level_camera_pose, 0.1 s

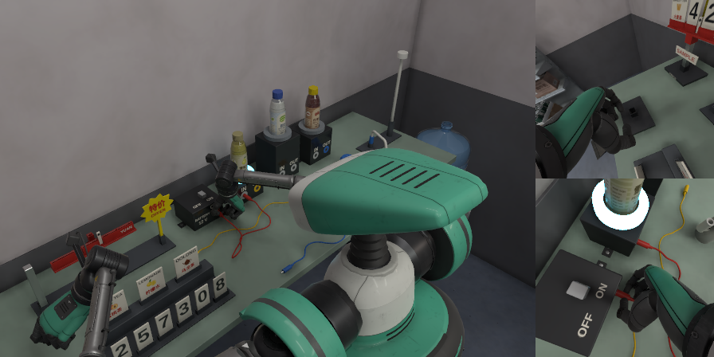R -169 983 1157, -53 84 -7, 66 47 58, 2, tips 18 35 106, 18 60 109, 7 45 63, -10 43 56, -22 42 51. L -438 829 609, -21 96 21, 72 0 69, 14, tips 18 -26 106, 17 -68 108, 6 -43 74, -10 -40 66, -21 -39 60. Base. Camera 1012, -1 58 81, 100 1 0
R458746539447584493566547558002t500500500i500500500m500500500r500500500l500500500 L390707402479596521572500569014t500500500i500500500m500500500r500500500l500500500 B500500500

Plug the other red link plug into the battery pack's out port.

R462740537447584493566547558005t500497500i500500499r500500501 L391707401480596521572500569015t500500501l499500500
